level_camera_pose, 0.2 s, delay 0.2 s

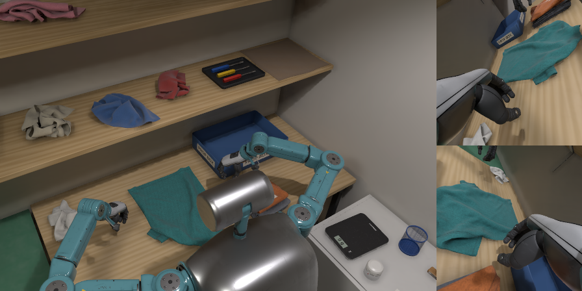R 93 1168 1169, 0 100 1, -98 0 21, 25, tips 15 27 124, 21 66 126, 4 67 125. L -319 1189 922, 0 100 0, -33 0 -94, 24, tips 15 -28 124, 21 -67 125, 4 -67 125. Base. Camera 1311, 3 65 76, 100 -4 0
R523792542500600501402500521025t500500500i500500500m500500500 L420797480500600500467500406024t500500500i500500500m500500500 B500500500

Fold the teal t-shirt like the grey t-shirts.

R523793542500600500402500521015t500505500i500494500m500495500 L422797481500600500472500404016t500496500i500505500m500505500
